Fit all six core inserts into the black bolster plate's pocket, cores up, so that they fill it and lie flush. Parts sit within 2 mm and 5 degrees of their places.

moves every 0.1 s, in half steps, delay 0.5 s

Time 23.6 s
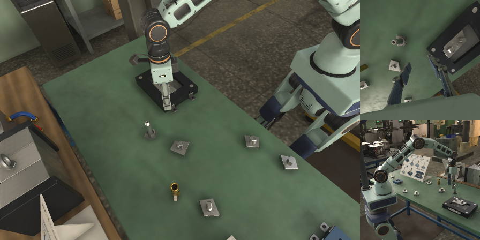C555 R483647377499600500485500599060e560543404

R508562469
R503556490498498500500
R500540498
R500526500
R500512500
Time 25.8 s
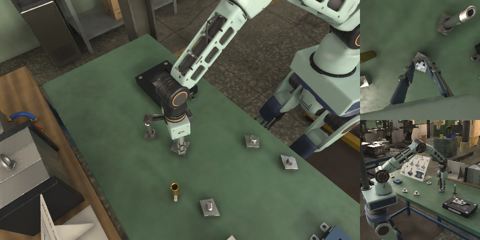C555 R493671346499600499467500594037e555554387

hold
hold
R500474500
R500446500
R500412500
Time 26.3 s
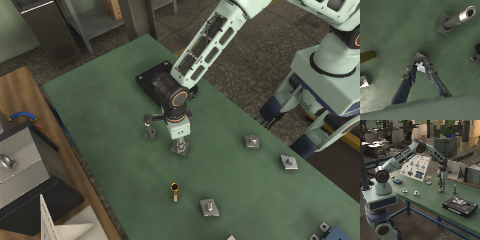C555 R493671346499600499467500594023e555554387

R500396500
R498412500
R500438500
R502472502
hold
R498498500
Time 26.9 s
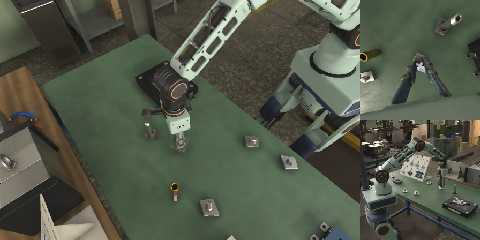C555 R493658346499600499467501594023e560546389

Re495504505
R500496500
hold
R500496502500502500500
R497496520500514500500
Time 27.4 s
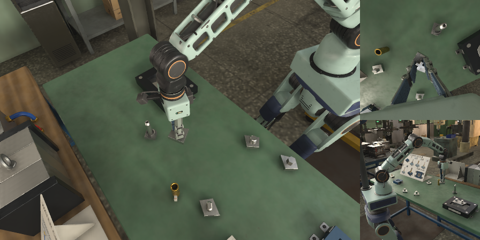C555 R493647346499600499467501594023e562543390

R492496541500528500500
R486496575500546500500
R480498602500562500500
R476498614498572500500
R476496620500576498500
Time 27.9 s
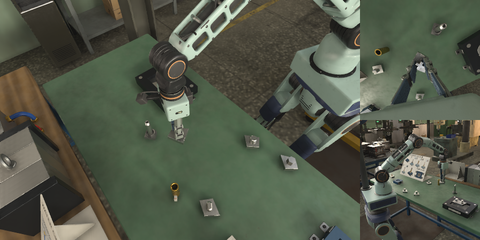C555 R492647346499600499468500595023e561543391

R478496620500576498500
R476496620502576500500
R478496618502574500500
R478496620502574500500
R476498620502576500500e488514541
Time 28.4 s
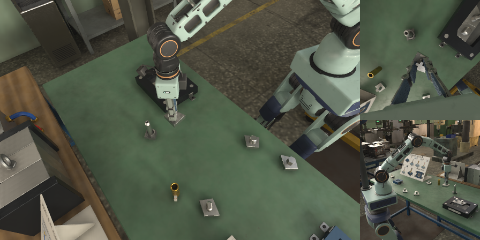C555 R487647371499600499521501598023e563540400

R475498622500576500500e484520542
R476500618500574502500e483524536
R476502616502572502500
R481512598502564500500
R483526580502552500500
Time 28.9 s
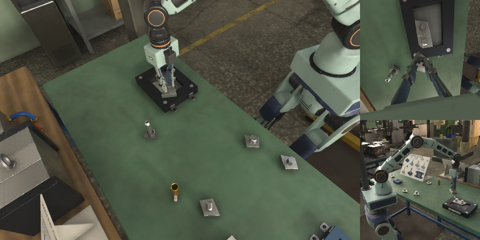C555 R481647403500600499580501559023e561542409

R492540547502530500500
R498544516502510502500
R500534500
R500520498
R500506500
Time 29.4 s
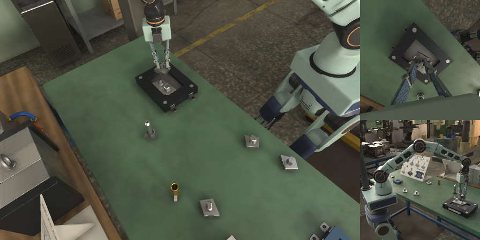C555 R475650433500600499600500497023e555551418

R500500498498500500500
hold
hold
hold
R500500502
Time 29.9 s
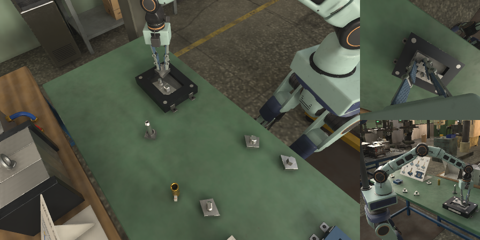C555 R474659438499600500599501488023e553555419

R497504504
R498504502
R500502500
R500504500
R500508500
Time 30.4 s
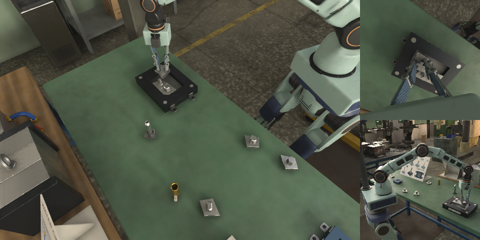C555 R473659438499600499599501488023e553555419

R500512500
R500516500
R500520500500500500500
R500514500
R500506500
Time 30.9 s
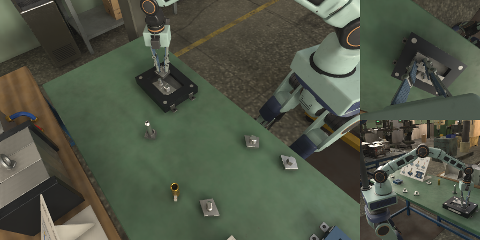C555 R473662438499600499599501488023e552557419

hold
hold
R500500500
hold
hold
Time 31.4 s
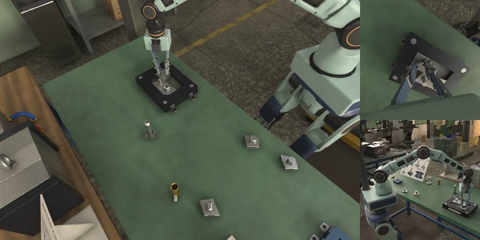C555 R473666438499600499599500488023e551559420

R500502500498500500515
R500502500498500500508
R500502500
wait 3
R500476500
R501450496
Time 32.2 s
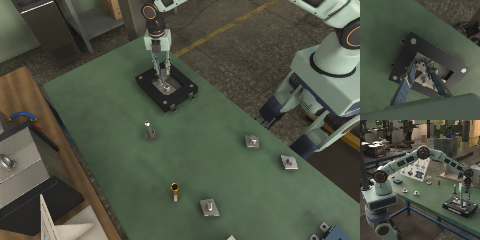C555 R473666438500600499599500488031e551559420

R508428469
R519426436500498500528
R529444403502496500500
R536472382502496498500
R535492374500496498500
R535498374498496498500e525470451
